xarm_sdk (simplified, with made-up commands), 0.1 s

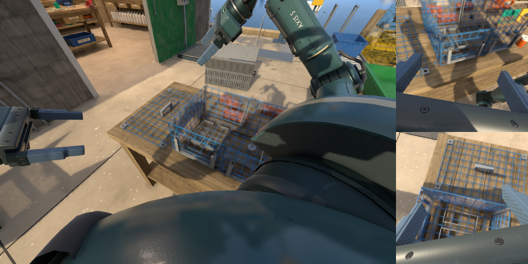R 461 -360 420, 55 36 -75, 70 -69 18, 110. L 424 40 340, -11 -89 -44, -99 13 -2, 110. Base. Head -38 48. Camera 91 -49 568, 53 -41 -74, -62 -79 0
right.set_servo_cartesian([461.0, -359.8, 420.3, 166.8, -39.2, 53.9])
right.set_gripper_position(850)
left.set_servo_cartesian([424.3, 39.7, 339.6, -177.5, -64.0, -99.8])
left.set_gripper_position(850)
base.move(0.0, 0.0, 0.0)
head.move(-38.0, 48.0)

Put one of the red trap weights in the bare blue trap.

right.set_servo_cartesian([473.3, -375.2, 405.7, 169.4, -36.7, 51.8])
left.set_servo_cartesian([424.3, 39.7, 339.8, -177.5, -64.0, -99.8])
